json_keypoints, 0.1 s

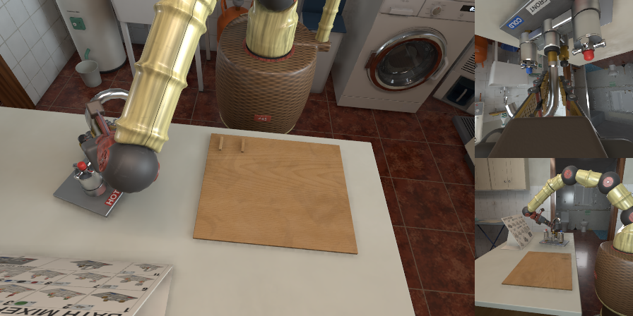R 523 -407 174, -65 -56 -51, 65 -76 1, 21. Camera 952 -96 686, -60 1 -80, -5 100 5
{"arm": {"points": [601.2, -339.8, 235.1, 509.9, -391.5, 173.4, 536.4, -422.5, 173.7]}}

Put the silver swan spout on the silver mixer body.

{"arm": {"points": [600.8, -339.7, 233.0, 513.1, -395.6, 171.5, 532.2, -418.1, 171.7]}}
